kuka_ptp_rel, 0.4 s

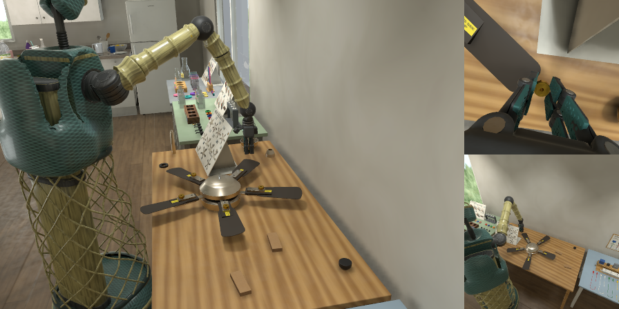R joints 121 25 -24 97 -158 23 4, 630 -620 882, 1 0 -100, 85 53 1, 24. Torso joints 783. Base. Camera -1208 -1509 1708, 81 44 -39, 46 -89 -4

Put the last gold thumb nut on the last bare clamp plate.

PTP_REL {A1 3.64, A2 3.71, A3 -3.66, A4 5.67, A5 2.79, A6 -3.59, A7 -44.88}
GRIP(14.4)
SET_torso({t1 2.0})
